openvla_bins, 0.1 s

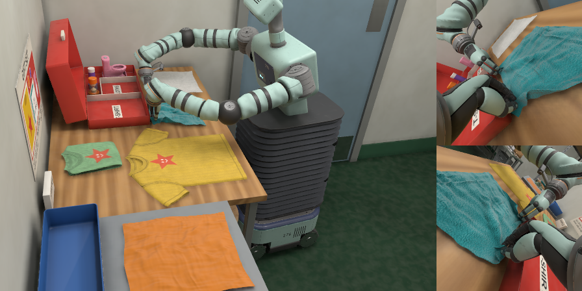R -299 -191 1849, -7 83 55, 24 55 -80, 0, tips 13 35 103, 17 46 105, 4 44 104. L -260 -113 1734, -7 84 54, 31 54 -79, 0, tips 13 -35 103, 18 -48 105, 4 -47 105. Base. Camera 1671, 7 -84 -55

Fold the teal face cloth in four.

128 129 129 128 128 128 0 128 128 128 128 128 128 128 128 128 128 129 129 128 128 128 1 128 128 128 128 128 128 128 128 128 128 128 128
